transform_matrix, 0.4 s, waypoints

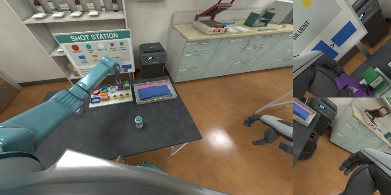R 357 -377 203, 0 0 -100, 100 -1 0, 62, tips 15 8 124, 21 86 125, 4 85 125. L 637 350 117, -1 1 -100, -91 -42 1, 24, tips 15 -27 124, 21 -65 125, 4 -65 125. Base. Camera 125 17 609, 61 14 -78, 22 -98 0
right matrix: 0.006 1.000 0.002 0.357 1.000 -0.006 -0.003 -0.377 -0.003 0.002 -1.000 0.203; gripper: 0.062; thumb: 0.015 0.008 0.124; index: 0.021 0.086 0.125; middle: 0.004 0.085 0.125
left matrix: 0.420 -0.907 -0.014 0.637 -0.907 -0.421 0.008 0.350 -0.013 0.009 -1.000 0.117; gripper: 0.024; thumb: 0.015 -0.027 0.124; index: 0.021 -0.065 0.125; middle: 0.004 -0.065 0.125
base: 0.000 0.000 0.000

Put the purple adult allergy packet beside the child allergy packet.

right matrix: 0.006 1.000 0.002 0.357 1.000 -0.006 -0.003 -0.376 -0.003 0.002 -1.000 0.203; gripper: 0.063; index: 0.021 0.085 0.125; middle: 0.004 0.085 0.126
left matrix: 0.420 -0.907 -0.011 0.637 -0.907 -0.421 0.009 0.351 -0.013 0.006 -1.000 0.108; gripper: 0.009; thumb: 0.016 -0.036 0.122; index: 0.021 -0.059 0.123; middle: 0.004 -0.062 0.124
